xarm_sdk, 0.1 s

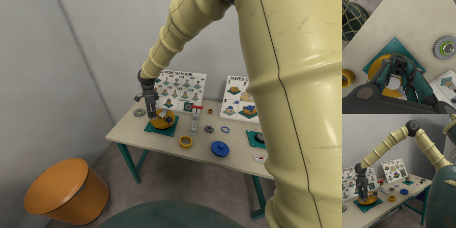R 688 144 115, 0 0 -100, 95 30 0, 26. Base. Camera 136 3 567, 77 3 -64, 3 -100 0
arm.set_servo_cartesian([688.1, 143.9, 115.1, 179.8, -0.1, 107.4])
arm.set_gripper_position(195)
base.move(0.0, 0.0, 0.0)

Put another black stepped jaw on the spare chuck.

arm.set_servo_cartesian([687.6, 143.3, 108.9, 179.7, 0.0, 107.4])
arm.set_gripper_position(0)
base.move(0.2, 0.0, 0.0)
